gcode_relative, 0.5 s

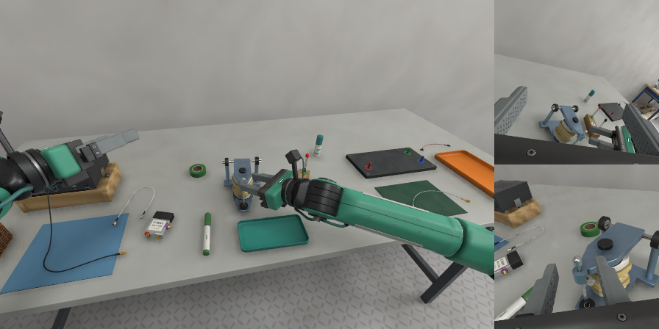R 624 -76 132, 69 67 -29, 70 -71 2, 44. L 566 200 321, 77 -63 -7, -56 -73 39, 110. Camera 142 -10 553, 80 -9 -60, -12 -99 0

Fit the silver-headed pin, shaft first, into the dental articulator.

T1 G91 G1 X-48.7 Y-48.5 Z36.5
T2 G91 G1 X-0.3 Y-0.3 Z0.2
